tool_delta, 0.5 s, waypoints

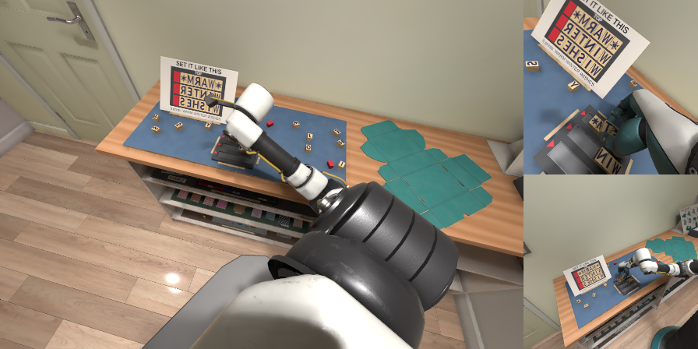R -45 498 502, -17 98 -2, -3 1 100, 8, tips 16 32 124, 15 65 125, 7 45 63, -10 43 56, -22 42 51. Base. Head -47 52. Camera 567, 6 83 56, 100 -7 0

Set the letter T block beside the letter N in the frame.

R500467507493504530492t501515495i503485495m500500500r500500500l501500500 B500500500
